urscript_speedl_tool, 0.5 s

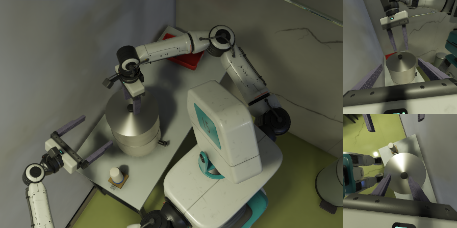R -153 1320 579, -4 98 -17, -51 12 85, 63. L -274 1296 463, 62 37 69, 74 0 -67, 128. Base. Camera 1696, -1 93 38, 100 1 0

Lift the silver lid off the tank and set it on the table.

speedl(in_tool([-0.004, 0.031, 0.104, -0.21, -0.21, 0.04]), a=5) # right
rq_move(135) # right
speedl(in_tool([0.000, 0.000, 0.000, 0.00, 0.00, 0.00]), a=5) # left
rq_move(0) # left
set_base([0.000, 0.000, 0.000])
